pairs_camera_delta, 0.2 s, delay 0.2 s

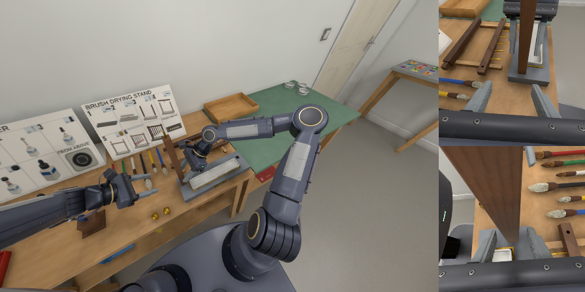R -153 119 625, -57 74 35, -49 -65 57, 50. L -266 146 569, 62 -3 79, 60 66 -45, 64. Base. Camera 1503, 0 -66 -75

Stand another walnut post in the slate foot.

R: position x=+26 y=-39 z=-11 rotation rx=-8.9 ry=+8.4 rz=+3.5 grip=-5 | L: position x=+0 y=+0 z=+0 | base forward=+0 left=+0 turn_left=+0.0
